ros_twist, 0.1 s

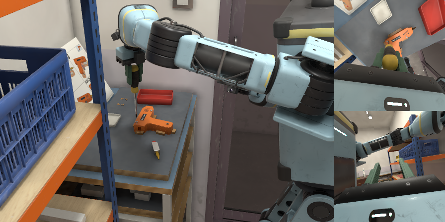R 259 10 1135, 6 87 48, 100 -9 3, 52. L 573 60 1089, 7 -5 -100, -49 -87 1, 29. Base. Camera 16 989 1571, 37 -79 -49, -91 -42 0

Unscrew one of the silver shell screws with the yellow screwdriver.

right_twist: {linear: {x: 0.000, y: 0.000, z: 0.000}, angular: {x: 0.00, y: 0.00, z: 0.00}}
right_gripper: {position: 0.052}
left_twist: {linear: {x: -0.003, y: 0.000, z: 0.004}, angular: {x: 0.00, y: -0.01, z: -2.03}}
left_gripper: {position: 0.000}
cmd_vel: {linear: {x: 0.000, y: 0.000}, angular: {z: 0.00}}
